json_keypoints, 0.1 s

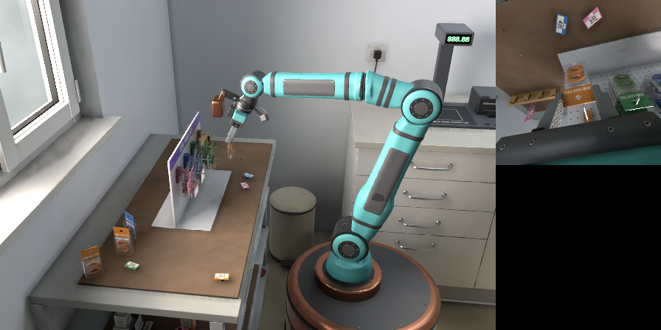R 531 -24 1011, 41 4 -91, -11 99 -1, 49. Camera 76 1535 1768, 21 -85 -48, -97 -24 -1
{"arm": {"points": [482.3, -27.9, 1120.6, 535.2, -57.8, 1011.5, 527.6, 10.5, 1010.8]}}

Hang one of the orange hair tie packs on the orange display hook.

{"arm": {"points": [484.2, -22.7, 1120.7, 538.2, -51.5, 1012.3, 531.3, 14.9, 1011.8]}}
